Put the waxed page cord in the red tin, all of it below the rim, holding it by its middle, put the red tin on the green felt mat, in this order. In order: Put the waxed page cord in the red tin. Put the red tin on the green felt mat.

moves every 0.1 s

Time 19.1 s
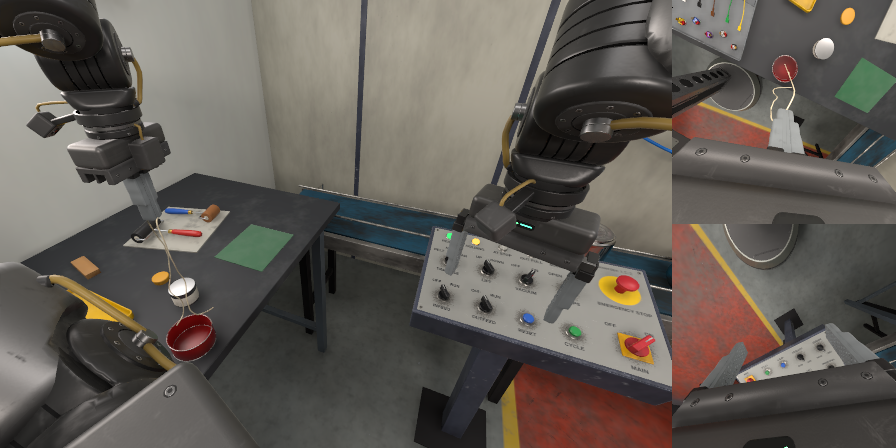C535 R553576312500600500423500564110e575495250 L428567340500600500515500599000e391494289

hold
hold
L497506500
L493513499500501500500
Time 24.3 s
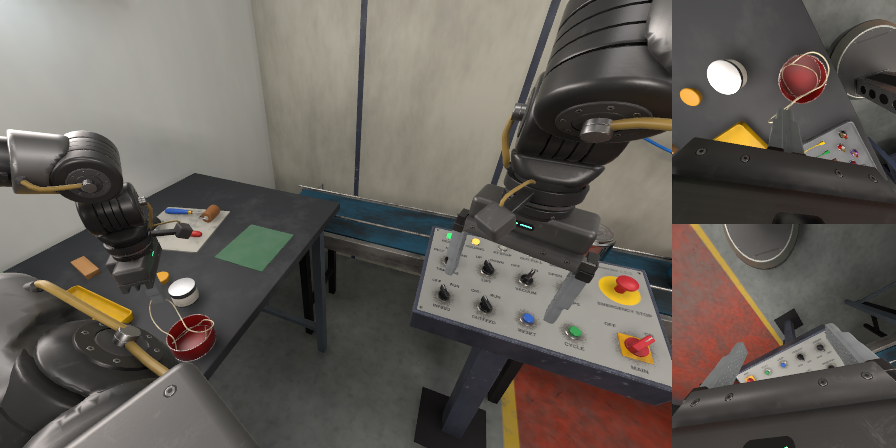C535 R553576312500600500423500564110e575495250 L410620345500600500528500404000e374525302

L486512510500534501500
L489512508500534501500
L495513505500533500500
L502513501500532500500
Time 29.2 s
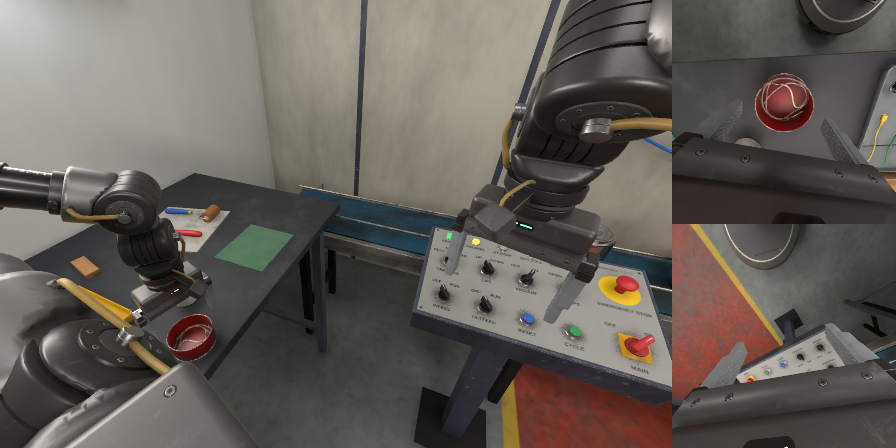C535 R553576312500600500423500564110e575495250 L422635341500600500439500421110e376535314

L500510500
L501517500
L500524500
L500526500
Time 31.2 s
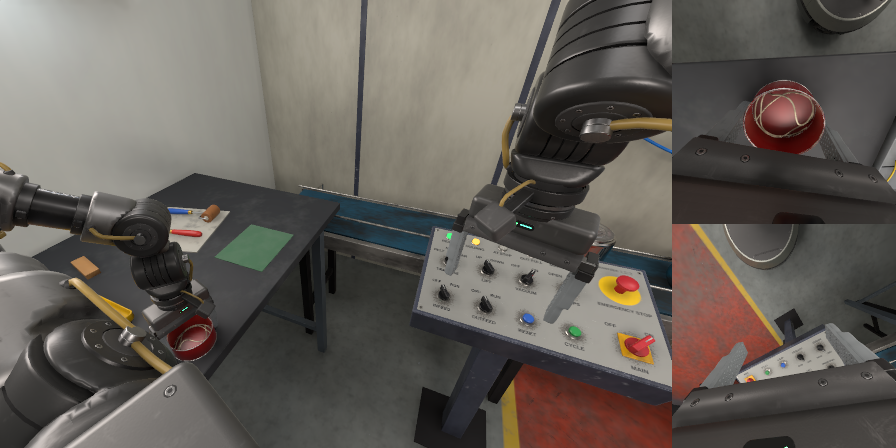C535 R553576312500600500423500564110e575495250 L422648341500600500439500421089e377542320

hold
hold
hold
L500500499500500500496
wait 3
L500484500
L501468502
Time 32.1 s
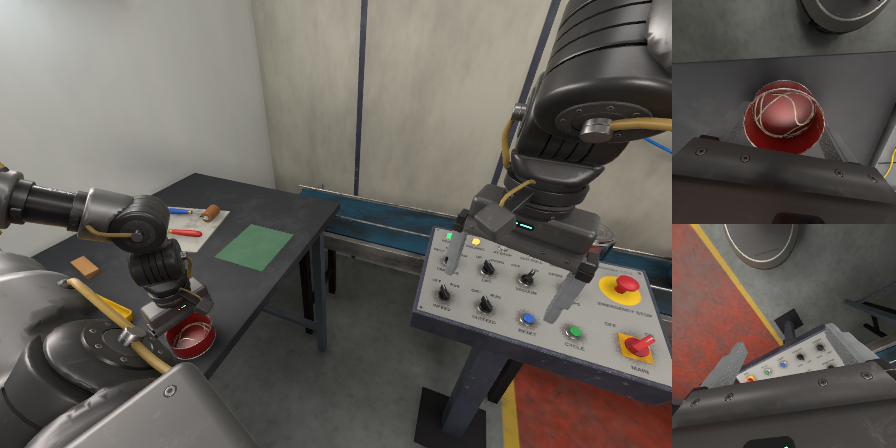C535 R553576312500600500423500564110e575495250 L422646341500600500439500421088e377541319

L503461511501500500500
L505466520
L507478535500499501500
L509490547499498501500e514509526
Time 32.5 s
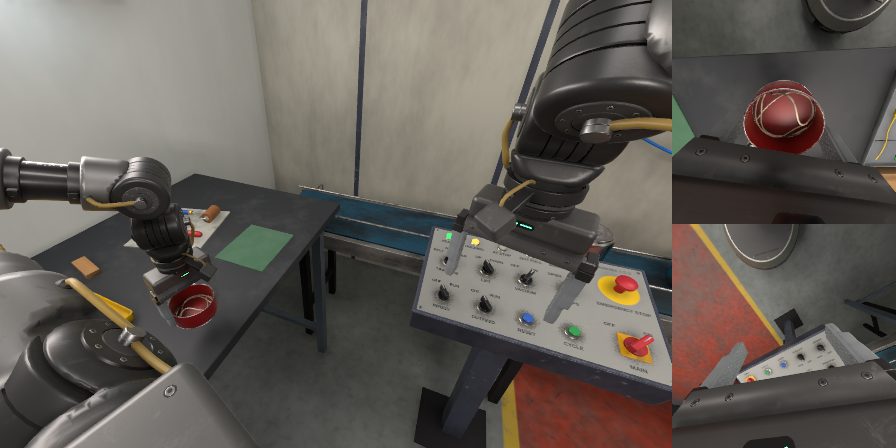C535 R553576312500600500423500564110e575495251 L424631352500600500440500420088e378538319

L510498554500498500500e520508531
L510500553500498500500e522508531
L509500543501498500500e517514525
L507499532e512519519
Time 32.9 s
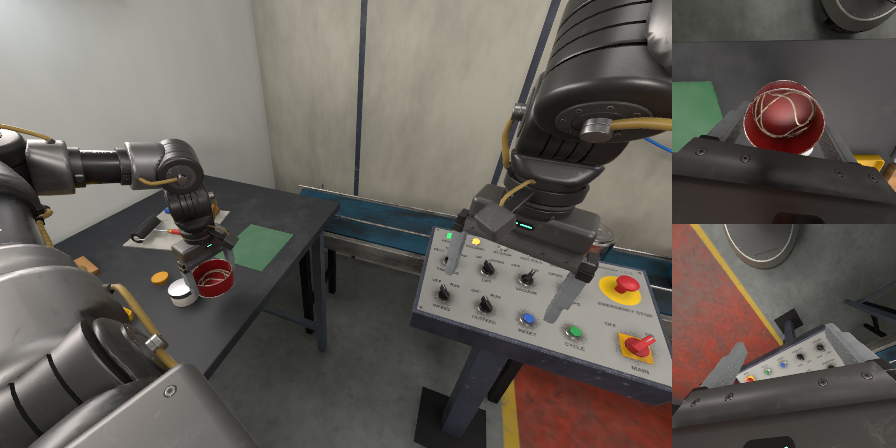C535 R553576312500600500423500564110e575495250 L427631371500600499442499418088e385542330

L505499528501499500500e512513516
L504500528e516500516
L505500530500498500500e523483517
L507499532e529474518
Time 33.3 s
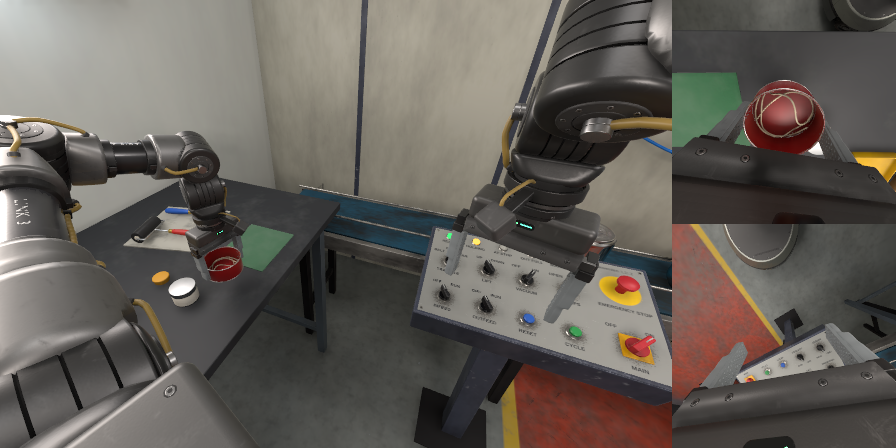C535 R553576312500600500423500564110e575495250 L429631382500600499444499417088e393542338

L508499534501499500500e534473519
L508499541501499500500e541480523
L509499548501498500500e546488525
L510499553e551495526
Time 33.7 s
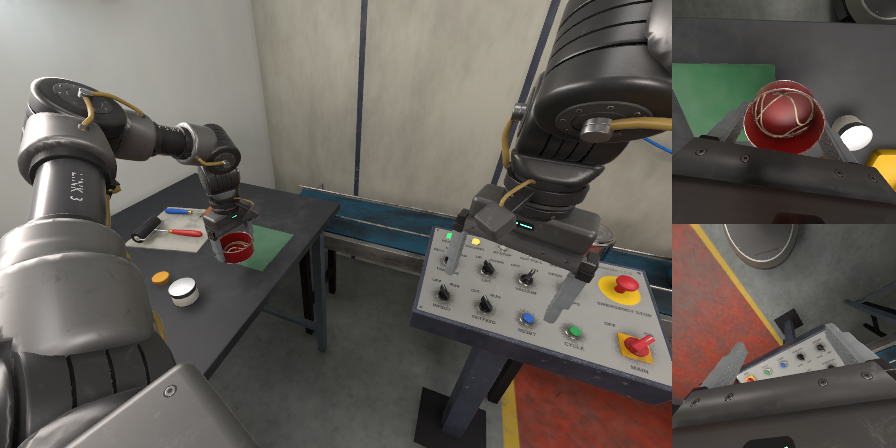C535 R553576312500600500423500564110e575495250 L432631401500600499446499416088e409534348

L510501552501498500500e555499525
L509507545e551506522
L507514535501499500500e541513517
L503521522e526516511
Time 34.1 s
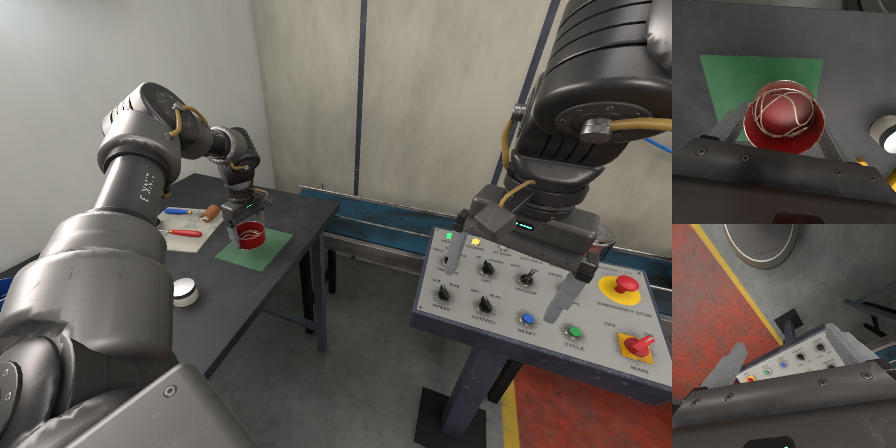C535 R553576312500600500423500564110e574495250 L435635417500600499447499415088e430537357

L499526512e516517508
L498527505e508515505
L498524501e506512504
L499514500e503507502
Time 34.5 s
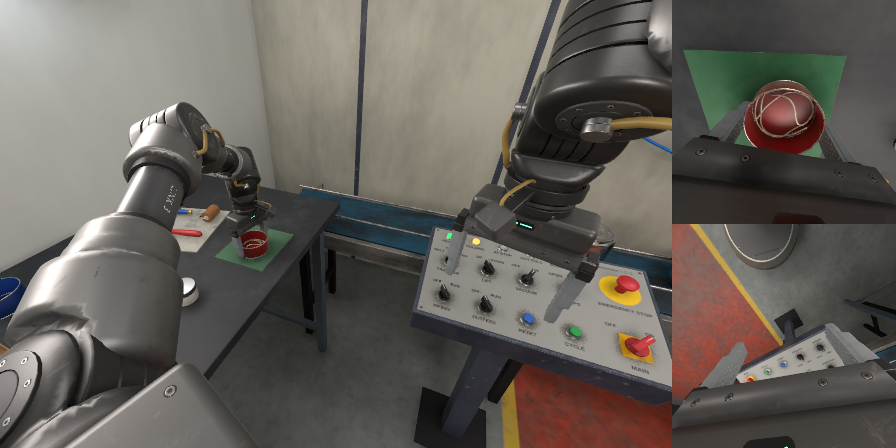C535 R553576312500600500423500564110e575495250 L435646420500600499447499415088e436543360

L500504499
hold
hold
hold
L500500500500500500521
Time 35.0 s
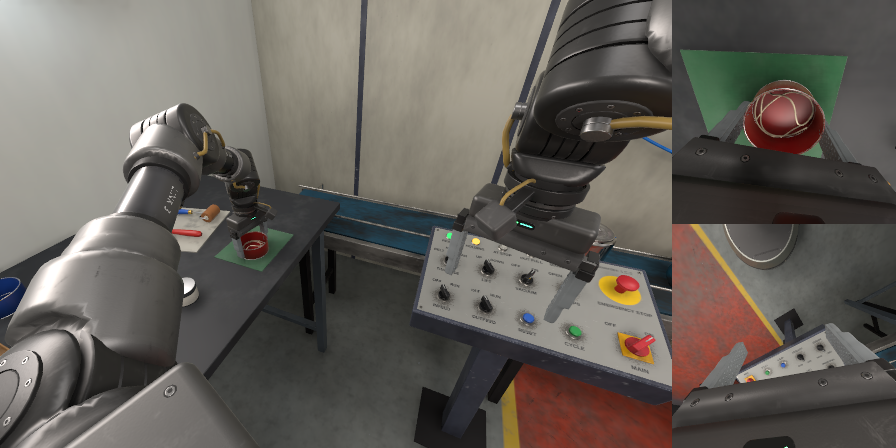C535 R553576312500600500423500564110e575495250 L435647420500600500447500415088e436544360

L500498500
L500487500
L500474500
L501462499
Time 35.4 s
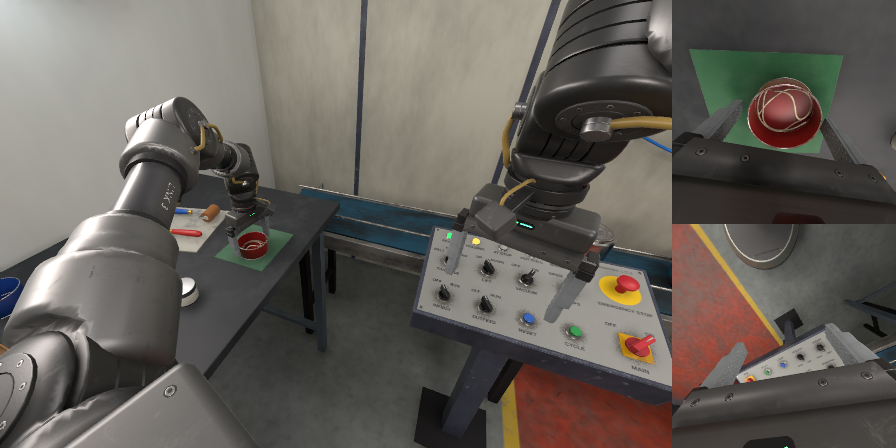C535 R553576312500600500423500564110e575495250 L435642420500600500447500415109e435540359

L501457499
L501458499
L500463499
L500471500
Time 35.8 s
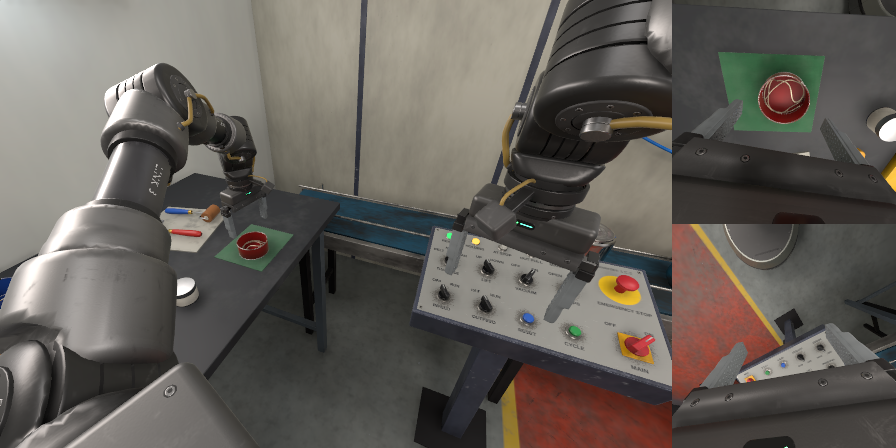C535 R553576312500600500423500564110e575495250 L435625420500600500447500415109e435529356

L500480500
L500488500
hold
hold
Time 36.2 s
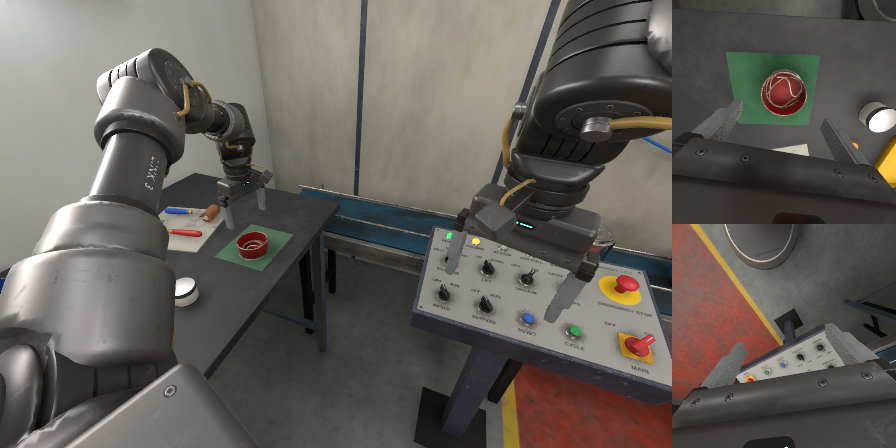C535 R553576312500600500423500564110e575495250 L435619420500600500447500415109e436525355

hold
hold
L500500500
hold
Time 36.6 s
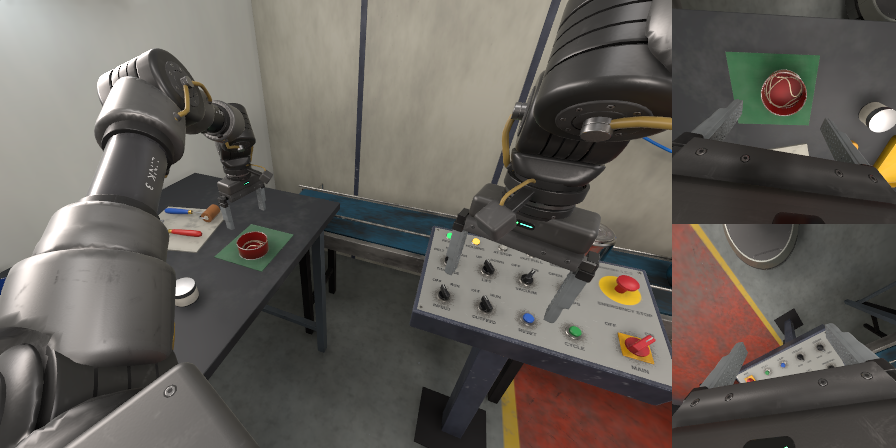C535 R553576312500600500423500564110e575495250 L435619420500600500447500415109e436526355

hold
hold
hold
hold
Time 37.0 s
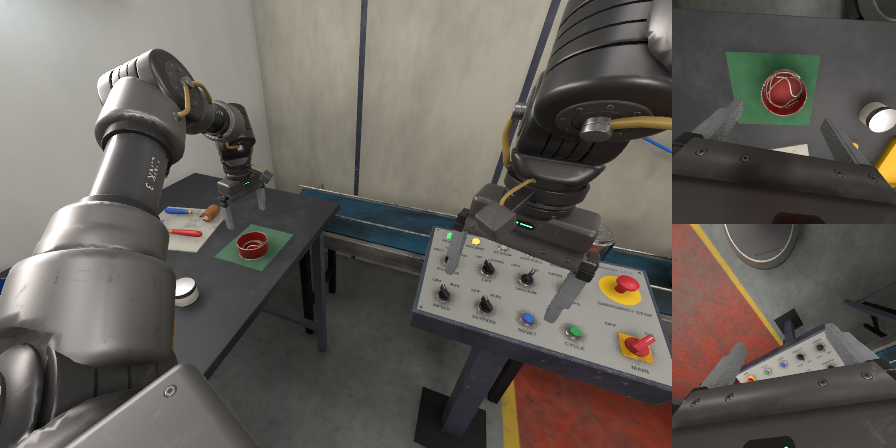C535 R553576312500600500423500564110e575495250 L435619420500600500447500415109e436526355

done
